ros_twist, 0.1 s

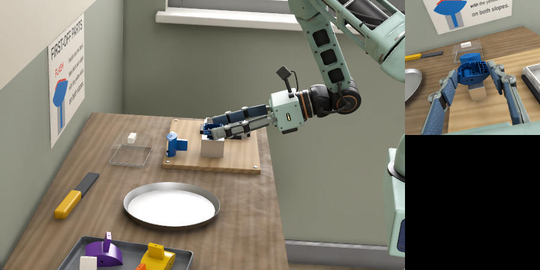R 451 -297 904, 93 15 -34, 17 -99 3, 61. Base. Camera 215 1124 1427, 18 -92 -36, -98 -21 5

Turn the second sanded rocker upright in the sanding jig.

twist: {linear: {x: -0.008, y: -0.001, z: 0.074}, angular: {x: -0.05, y: 0.28, z: 0.00}}
gripper: {position: 0.051}
cmd_vel: {linear: {x: 0.000, y: 0.000}, angular: {z: 0.00}}
